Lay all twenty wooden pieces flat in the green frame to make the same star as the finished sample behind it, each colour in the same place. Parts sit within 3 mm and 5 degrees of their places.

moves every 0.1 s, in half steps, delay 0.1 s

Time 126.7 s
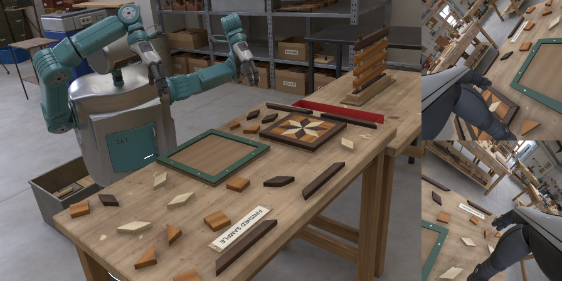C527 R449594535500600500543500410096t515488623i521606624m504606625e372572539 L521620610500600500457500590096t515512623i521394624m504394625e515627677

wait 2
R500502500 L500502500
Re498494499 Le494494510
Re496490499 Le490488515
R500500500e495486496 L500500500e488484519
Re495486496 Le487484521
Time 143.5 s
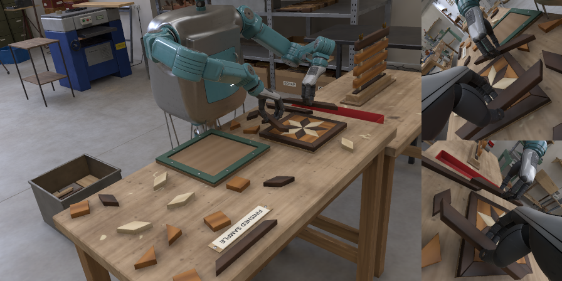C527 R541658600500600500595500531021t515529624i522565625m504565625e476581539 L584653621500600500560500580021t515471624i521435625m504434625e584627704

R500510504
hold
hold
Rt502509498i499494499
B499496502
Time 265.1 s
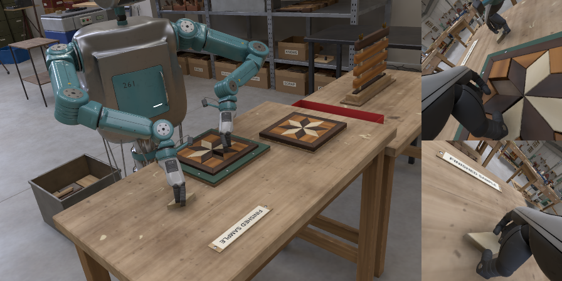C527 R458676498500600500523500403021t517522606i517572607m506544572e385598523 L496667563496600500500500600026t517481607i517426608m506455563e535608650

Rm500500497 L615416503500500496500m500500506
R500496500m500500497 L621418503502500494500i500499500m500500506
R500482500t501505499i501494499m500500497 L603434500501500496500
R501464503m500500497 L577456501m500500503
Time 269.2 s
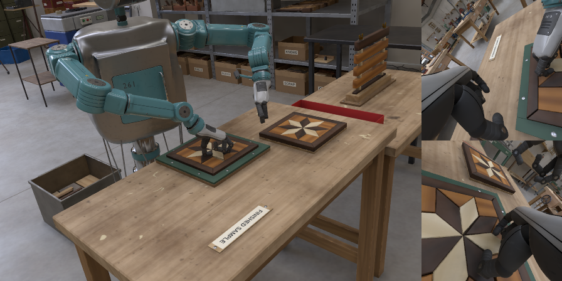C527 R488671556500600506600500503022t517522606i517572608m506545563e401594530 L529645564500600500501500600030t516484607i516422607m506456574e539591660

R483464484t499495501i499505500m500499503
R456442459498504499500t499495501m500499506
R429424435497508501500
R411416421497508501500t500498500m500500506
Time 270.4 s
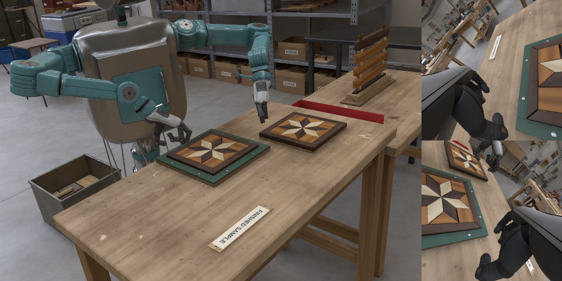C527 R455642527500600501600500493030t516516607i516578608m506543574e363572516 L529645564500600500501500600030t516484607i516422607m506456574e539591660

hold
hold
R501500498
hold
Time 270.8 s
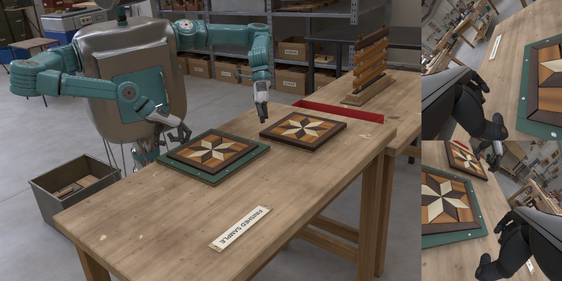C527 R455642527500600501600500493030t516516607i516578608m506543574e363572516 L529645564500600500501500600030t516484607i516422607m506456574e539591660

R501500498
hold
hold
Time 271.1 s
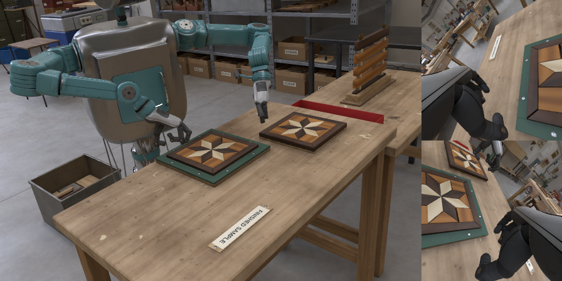C527 R455642526500600500600500493030t516516607i516578608m506543574e363572516 L529645564500600500501500600030t516484607i516422607m506456574e539591660

hold
hold
hold
hold
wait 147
done
